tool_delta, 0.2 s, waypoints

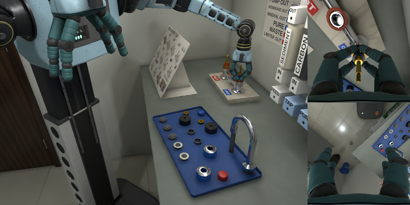R -127 141 411, 0 100 0, 61 0 79, 112, tips 19 -66 131, 19 66 131, -19 66 131, -19 -66 131. L 368 480 997, -1 100 0, 90 1 -43, 1, tips 20 7 129, 19 -10 129, -19 -8 129, -19 9 129. Base. Camera 586, -4 51 86, 100 7 0

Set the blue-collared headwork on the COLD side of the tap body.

R500500500 L501501500500500574499t499494497i500513494m500512494r500487494 B500500500
